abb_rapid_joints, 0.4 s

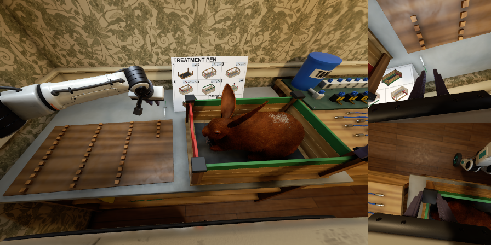R joints 119 104 -103 100 85 -106 -4, 288 -586 992, 0 0 -100, 0 100 0, 43. L joints 84 29 -92 91 53 -71 64, 632 119 930, 56 0 -83, 6 100 5, 24. Torso joints 376. Base. Head -3 50. Camera 147 -4 1341, 64 -3 -76, -5 -100 0
T_ROB_R: MoveAbsJ [119.3,104.5,-103.2,100.5,85.5,-106.1,-4.1], vmax, fine, tool0;
T_ROB_R: g_MoveTo 43.3;
T_ROB_L: MoveAbsJ [83.7,29.0,-91.5,90.8,52.6,-71.0,64.3], vmax, fine, tool0;
T_ROB_L: g_MoveTo 24.3;
Set_torso [376.4];
Set_base [0.0,0.0,0.0];
Set_head [-3.0,49.9];

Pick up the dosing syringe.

T_ROB_R: MoveAbsJ [119.3,104.5,-103.0,100.5,85.5,-106.3,-4.0], vmax, fine, tool0;
T_ROB_R: g_MoveTo 33.3;
T_ROB_L: MoveAbsJ [77.4,20.7,-92.8,77.2,47.3,-64.2,67.8], vmax, fine, tool0;
Set_torso [375.6];
Set_base [-0.3,0.0,0.0];
Set_head [-3.0,49.8];
